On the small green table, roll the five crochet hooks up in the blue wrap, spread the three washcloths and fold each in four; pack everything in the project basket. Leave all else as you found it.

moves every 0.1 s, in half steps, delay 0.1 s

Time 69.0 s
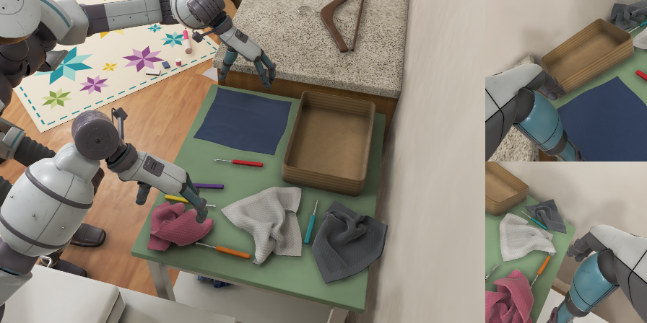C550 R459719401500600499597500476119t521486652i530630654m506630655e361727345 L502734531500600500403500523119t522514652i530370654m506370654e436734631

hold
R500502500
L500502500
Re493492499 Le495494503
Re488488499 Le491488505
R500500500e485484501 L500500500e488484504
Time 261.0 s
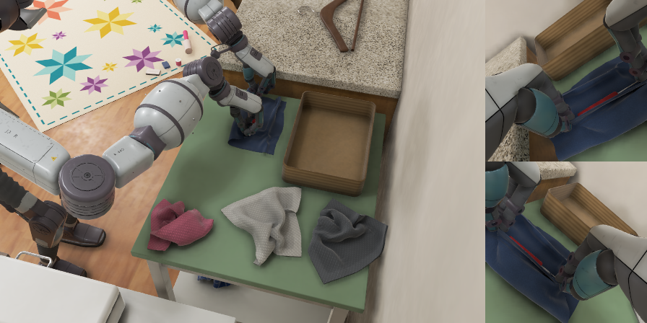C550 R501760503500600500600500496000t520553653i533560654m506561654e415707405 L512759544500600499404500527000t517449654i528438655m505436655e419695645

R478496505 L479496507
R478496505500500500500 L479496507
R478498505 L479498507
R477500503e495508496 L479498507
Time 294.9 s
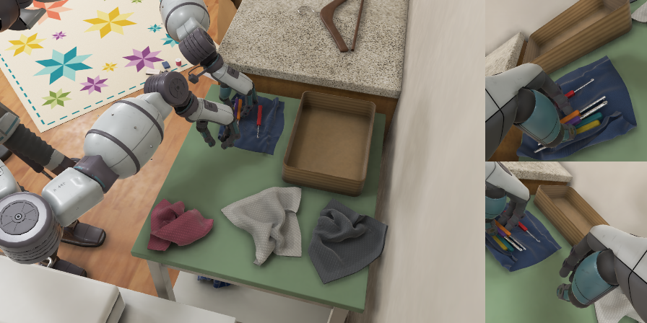C550 R482745474501600500599499514013t522541653i530575654m506575654e394697373 L495761525500600501401500512017t521462654i530424655m506424655e426702635

L484500504500514500500
L490502503500510500500
L496506500e498492505
hold
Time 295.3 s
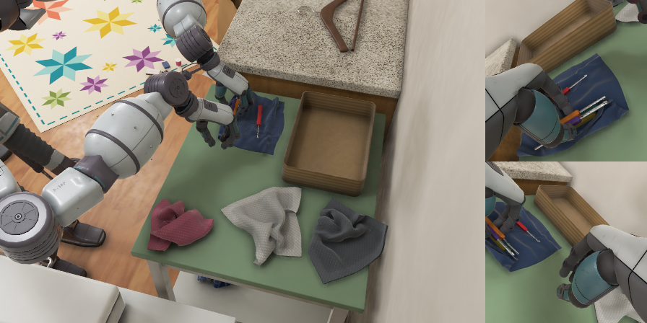C550 R482745474501600500599499514013t522541653i530575654m506575654e394697373 L492762526501600500402500521017t521462654i530424655m506424655e423701639

hold
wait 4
L500502500
hold
L500504500
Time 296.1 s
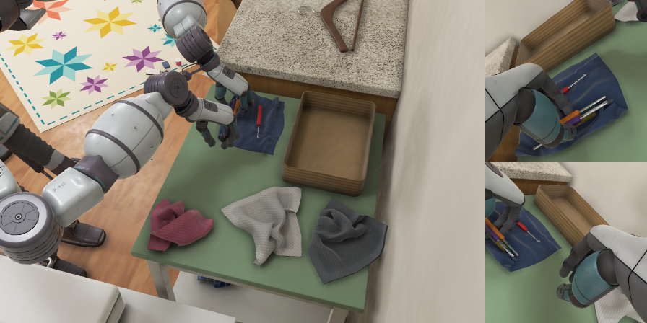C550 R482745474501600500599499514013t522541653i530575654m506575654e394698373 L492762525500600500402500521017t521462654i530424655m506424655e423700639

L500500500
hold
hold
hold
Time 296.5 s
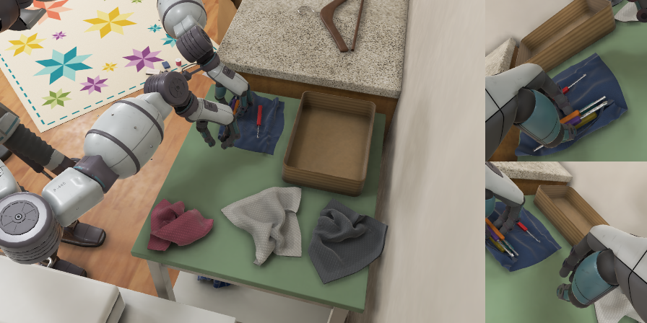C550 R482745474501600500599499514013t522541653i530575654m506575654e394698373 L492762525500600500402500521017t521462654i530424655m506424655e423700639

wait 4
L500502500501500502500
L502504499
hold
L501504502
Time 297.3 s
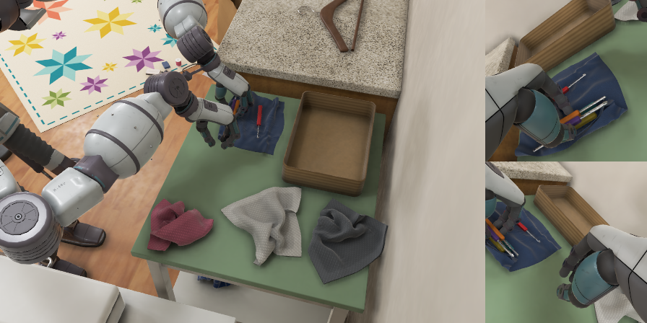C550 R482745474501600500599499514013t522541653i530575654m506575654e394698373 L492762525500600500402499521017t521462654i530424655m506424655e424700639

hold
hold
hold
hold
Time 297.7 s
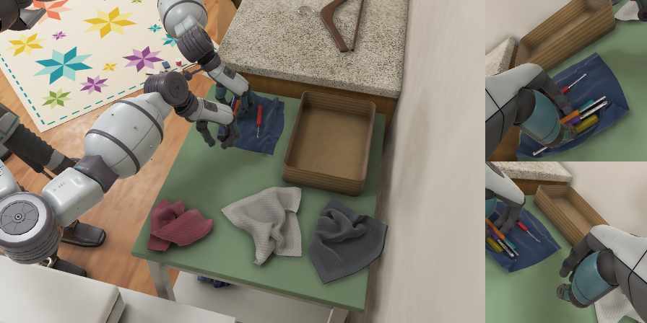C550 R482745474501600500599499514013t522541653i530575654m506575654e394698373 L492762525500600500402500521017t521462654i530424655m506424655e424700639

hold
hold
hold
hold
